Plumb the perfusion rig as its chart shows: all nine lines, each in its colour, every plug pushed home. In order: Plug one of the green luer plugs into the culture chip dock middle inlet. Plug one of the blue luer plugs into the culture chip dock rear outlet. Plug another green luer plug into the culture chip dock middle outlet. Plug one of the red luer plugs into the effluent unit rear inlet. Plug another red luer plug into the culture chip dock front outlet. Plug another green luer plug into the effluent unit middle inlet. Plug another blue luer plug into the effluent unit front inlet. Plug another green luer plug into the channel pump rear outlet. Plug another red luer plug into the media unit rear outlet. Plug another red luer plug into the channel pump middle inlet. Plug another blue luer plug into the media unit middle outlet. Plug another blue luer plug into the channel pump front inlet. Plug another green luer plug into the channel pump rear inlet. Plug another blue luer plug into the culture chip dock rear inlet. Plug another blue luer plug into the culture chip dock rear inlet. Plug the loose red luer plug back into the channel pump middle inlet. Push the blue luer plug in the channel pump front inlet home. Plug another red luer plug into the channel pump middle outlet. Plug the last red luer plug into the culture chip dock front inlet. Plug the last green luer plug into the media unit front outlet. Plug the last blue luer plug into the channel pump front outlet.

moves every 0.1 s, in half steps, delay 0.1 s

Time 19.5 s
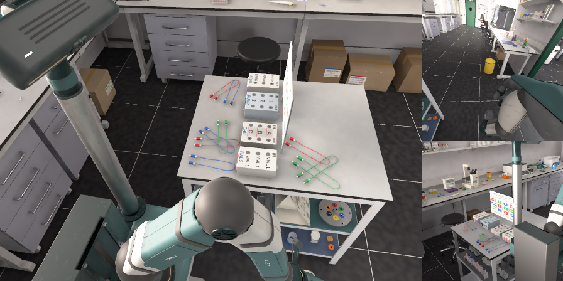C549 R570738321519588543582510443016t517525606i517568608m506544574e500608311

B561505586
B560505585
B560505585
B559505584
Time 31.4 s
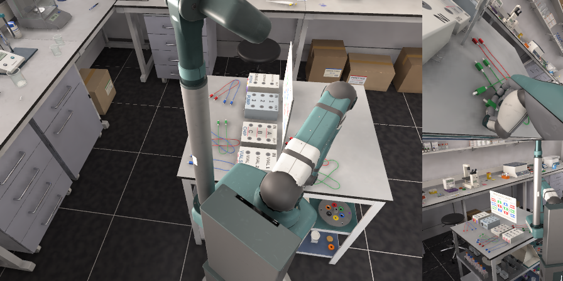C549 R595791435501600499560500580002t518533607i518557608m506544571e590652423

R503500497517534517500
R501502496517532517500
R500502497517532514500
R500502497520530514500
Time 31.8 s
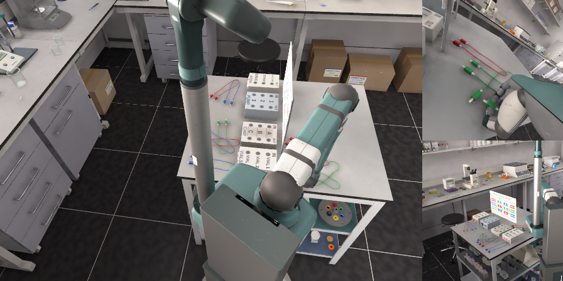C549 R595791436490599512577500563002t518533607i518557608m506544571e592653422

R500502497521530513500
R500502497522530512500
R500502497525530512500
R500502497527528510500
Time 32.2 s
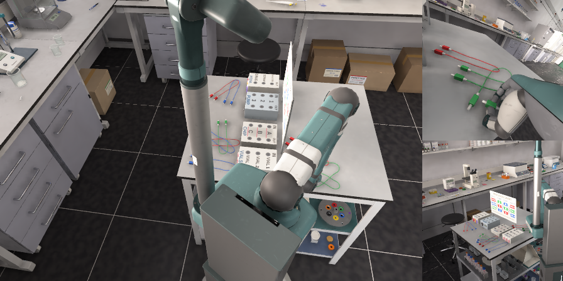C549 R595791436485594529589500545002t518533606i518557608m506544571e593657422

R500502497528528509500
R499504499528526509500
R500504500531524509500
R499504499532522507500
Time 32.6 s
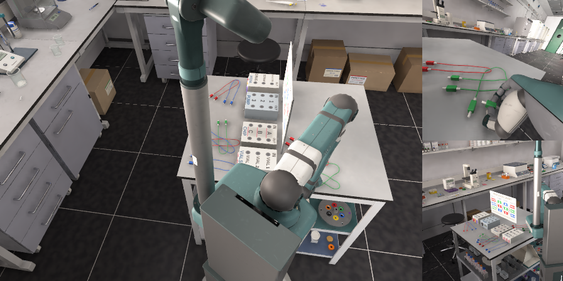C549 R594791436486585550597500526002t518533606i518557608m506544571e595665423

R500504497532520505500
R500504497528516503500
R501504499521512502500
R500502500513506502500
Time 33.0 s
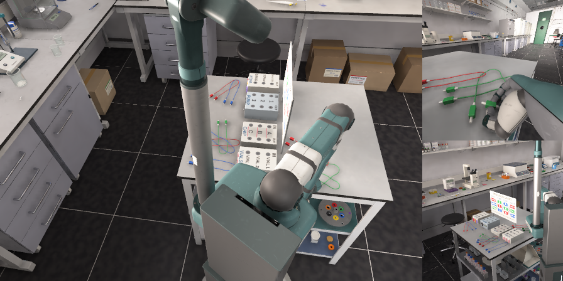C549 R595791437492572569599500512002t518533606i518557608m506544571e595676424

hold
R501502501500500500500
hold
hold
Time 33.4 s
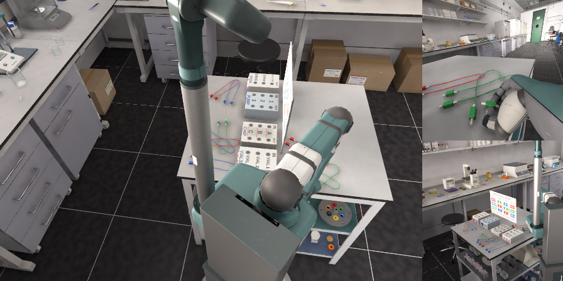C549 R595791437493568573600501509002t518533607i518557608m506544571e595678424

Rt500503499i501496499
R501500501t501508496i502492496m500500499
R503494500t502514493i503486492m500500497
R507482502500502500500t502516491i503485490
R514464500t501511494i502489493m500500497
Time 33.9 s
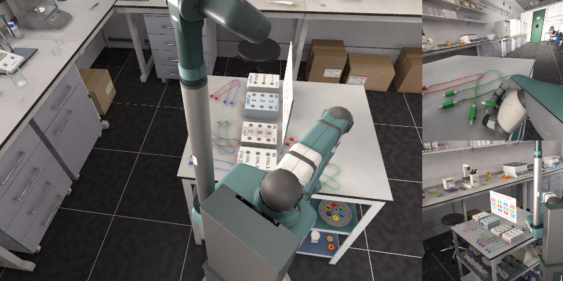C549 R595790437493568573600500509001t518534606i519556608m506544569e596678423

R518448502499504499500t500508496i502492495m500500497
R523432509496500499500m500500497
R525422517493498498500m500500497
R528412529487494496500m500501498
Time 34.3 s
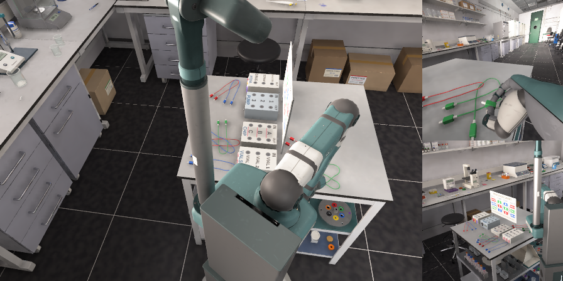C549 R598780437495569572600500507001t518534607i519556608m506544565e597665422

R529406536485488493500
R529400541482486493500
R531398543482484493500
R529398544480484494500t501509496i501491495m500501499
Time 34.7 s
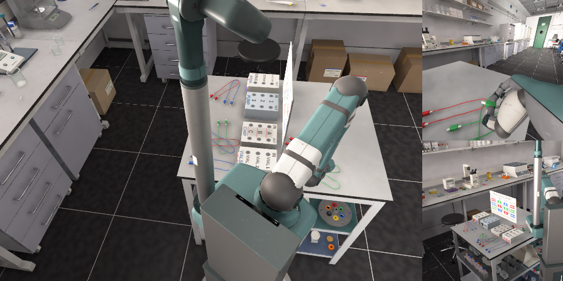C549 R604761444493576564599497514002t518534607i520556608m506545563e591637415

R529398544480484494500t501508496
R528396543480484494500t501509496
R526396539482484493500t501508496
R521394533480482494500
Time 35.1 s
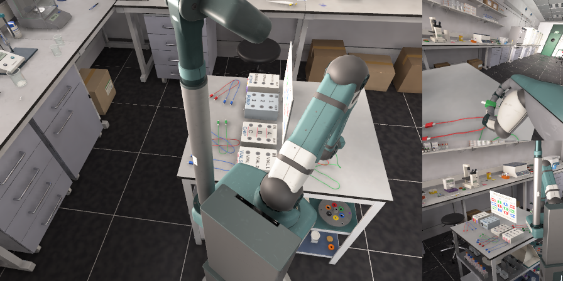C549 R610740453490585552596495526002t518534607i519556608m506546562e577613401

R515392524480482494500
R510388519479482495500
R508388514480482497500t500508496
R508388514480482497500t500510495i501490494
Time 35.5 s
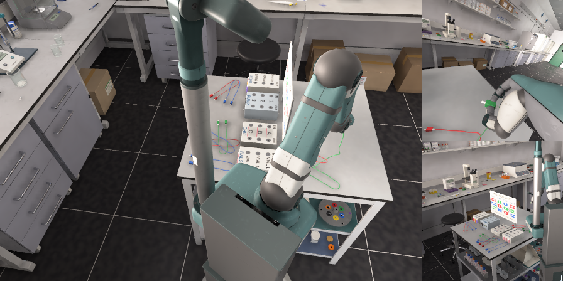C549 R614718458488592538592496539002t519534607i519556608m506546562e563599386

R507388516480482497500t500509495i501491495
R505388514480480497500
R505390514480480497500t501511494i502490494
R505394514483480497500t501510495
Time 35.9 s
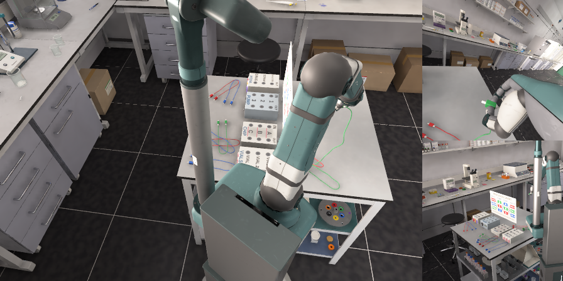C549 R615695460487596524586499551002t518534607i519556608m506546562e553594375

R505402514483482497500t501508496i502492495
R504424510487486498500
R504450507492492500500t500508496
R501476504
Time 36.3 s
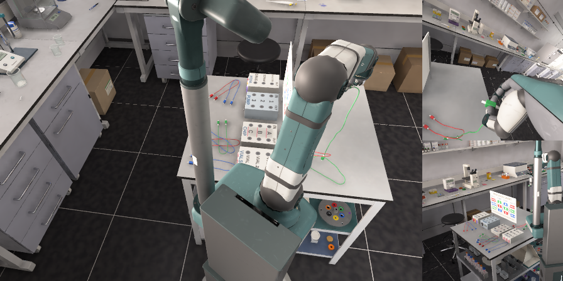C549 R616675462487599511579504561002t519534607i520556608m506546562e550593371

hold
R500500500500498500500
hold
R500500500500500500500
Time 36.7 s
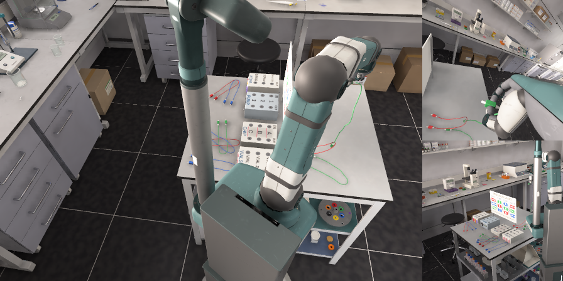C549 R617672462487599509578505562002t519534607i520556608m506546562e550593371

hold
hold
hold
hold
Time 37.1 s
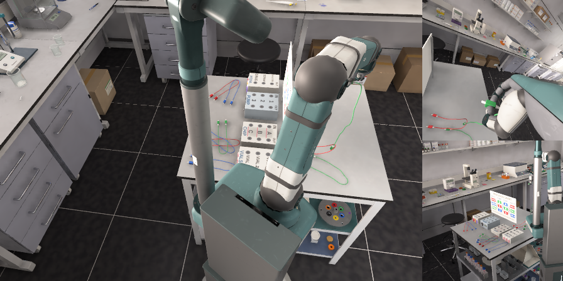C549 R617672462487599509578505562002t519534607i520556608m506546562e550593371

hold
hold
hold
hold
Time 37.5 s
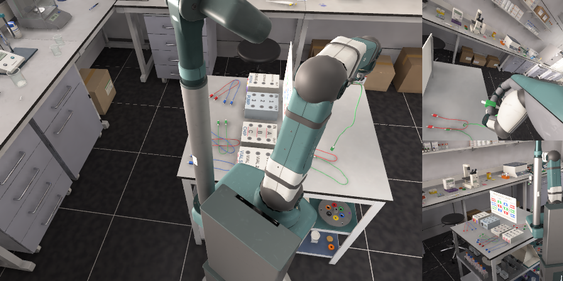C549 R617672462487599509578505562002t519534607i520556608m506546562e550593371

hold
hold
hold
hold
